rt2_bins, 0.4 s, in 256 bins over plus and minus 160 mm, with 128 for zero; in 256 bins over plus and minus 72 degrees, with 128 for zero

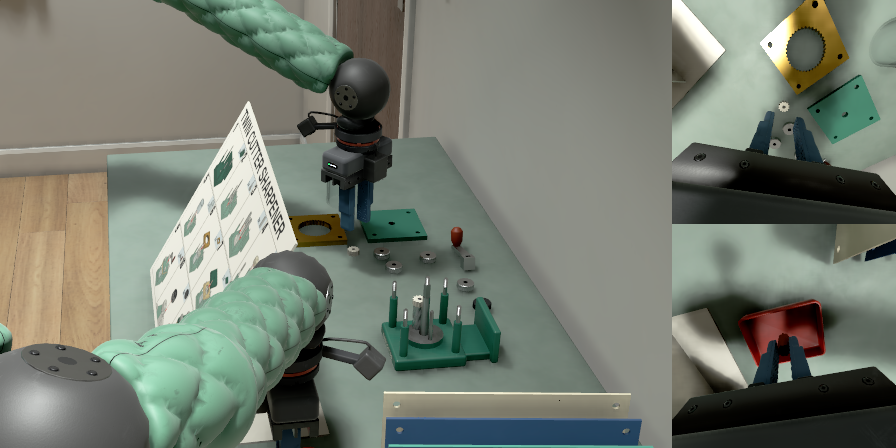R 683 -96 61, 0 0 -100, 11 -99 0, 16. L 807 461 63, 0 0 -100, 71 71 1, 28. Camera 646 -1041 845, 8 88 -46, 100 -7 2

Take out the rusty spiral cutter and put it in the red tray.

0 127 127 111 128 127 128 186 128 128 128 128 128 128 190
